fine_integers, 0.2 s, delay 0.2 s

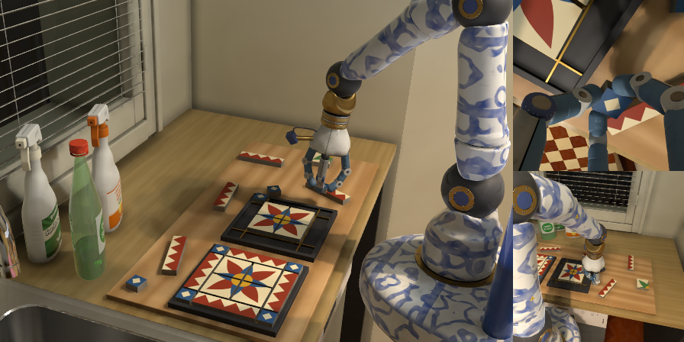R 385 -26 72, 8 8 -99, 30 -95 -5, 18, tips 0 -6 145, 20 11 146, -20 11 146. Base. Camera -154 1077 725, 48 -75 -45, -83 -56 4
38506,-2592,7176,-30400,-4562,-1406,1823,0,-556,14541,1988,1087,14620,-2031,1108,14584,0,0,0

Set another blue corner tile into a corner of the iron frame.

35106,1277,5750,-30257,-3829,-1685,352,0,-282,14349,1345,790,14382,-1399,828,14352,-5,7,0
